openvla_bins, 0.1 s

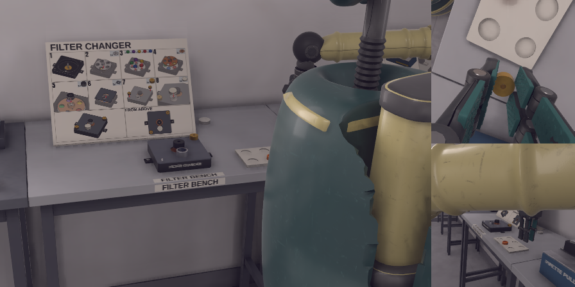R 240 -48 1681, -5 91 41, -45 -39 81, 21. Base. Camera 717, 4 -91 -41

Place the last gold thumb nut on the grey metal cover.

113 129 122 130 102 117 36 128 128 128
